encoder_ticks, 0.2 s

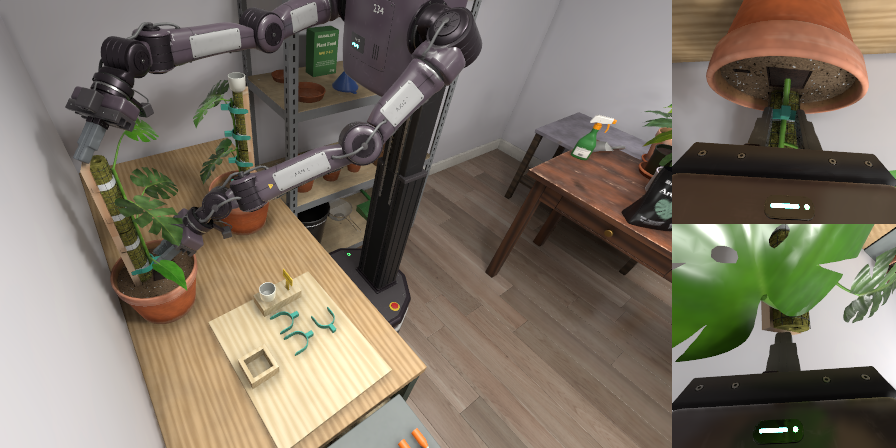R joints 75 -14 -1 19 -24 -43 -2, 826 62 1263, 62 48 -61, -62 78 -1, 0. L joints 43 0 -36 32 -3 -22 30, 764 74 963, 76 -15 -64, 19 98 0, 29. Torso joints 938. Base. Camera 780 789 1665, -45 -58 -68, -83 55 8
2900,1889,2036,2269,1779,1559,2029,0,2541,2044,1640,2413,2013,1801,2384,29,938,0,0,2048

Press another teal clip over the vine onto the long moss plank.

2917,1886,2046,2217,1795,1565,2009,0,2520,2060,1641,2457,2011,1782,2385,29,937,0,0,2048
